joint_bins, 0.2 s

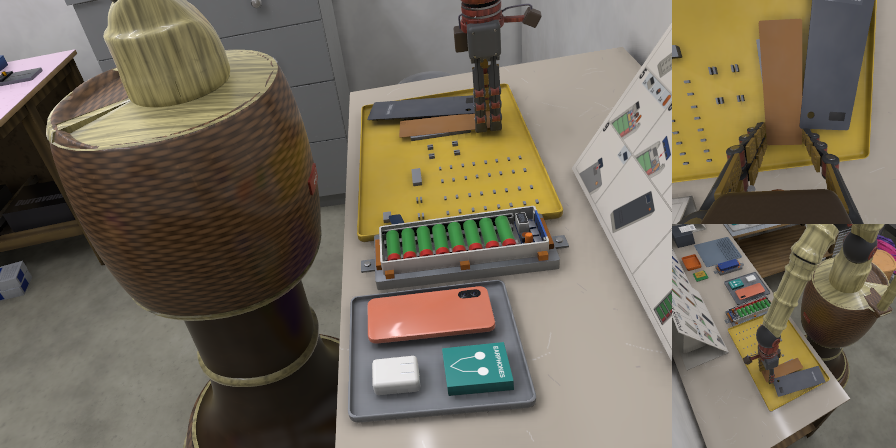R joints -21 10 67 75 5 27 -163, 498 198 791, 0 4 -100, 1 100 4, 57. Torso joints 250. Camera 434 -823 1314, -20 79 -58, 98 11 -19

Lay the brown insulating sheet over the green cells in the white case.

128 128 128 129 127 127 134 102 128
